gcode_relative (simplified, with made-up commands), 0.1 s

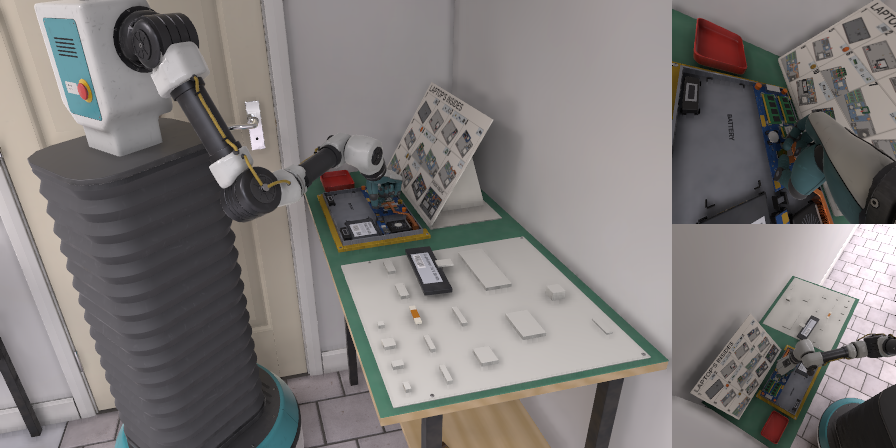R 440 -362 21, 3 1 -100, 98 20 3, 0, tips 16 36 106, 18 58 107, 7 44 64, -10 41 58, -21 40 52. Base. Camera -595 -1132 642, 66 60 -46, 64 -76 -7

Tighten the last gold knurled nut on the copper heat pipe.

G91 G1 X0.0 Y0.4 Z0.4 A-0.5 B0.1 C-9.8 S0.0
M100 (thumb) -0.4 -1.0 0.4
M100 (middle) 0.0 1.0 -1.5
M100 (ring) -0.9 0.6 -0.7
M100 (little) -0.4 1.0 -0.6
